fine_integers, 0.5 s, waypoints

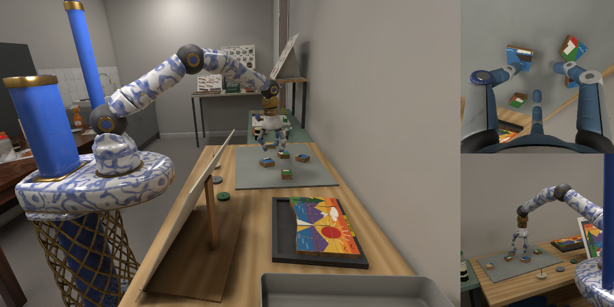R 623 258 91, 8 9 -99, 98 15 9, 61, tips 0 -38 147, 33 19 146, -33 19 147. Base. Camera 525 -754 448, -9 93 -35, 100 7 -6
62269,25790,9056,20427,23783,1955,6102,0,-3847,14685,3341,1908,14623,-3347,1920,14678,0,0,0

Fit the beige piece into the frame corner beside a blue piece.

61565,32092,7016,22012,22495,-75,6111,0,-3842,14608,3369,1917,14629,-3323,1948,14610,5,-1,2
